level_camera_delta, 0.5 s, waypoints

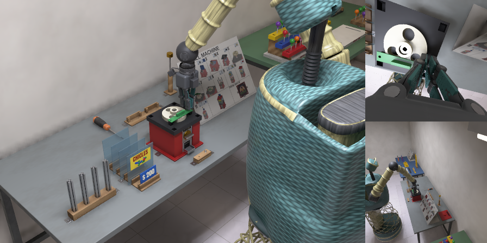R 15 1001 1646, 0 100 0, 69 0 72, 8. Base. Camera 1191, 0 55 83, 100 0 0

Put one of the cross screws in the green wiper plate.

R500506500500500500492
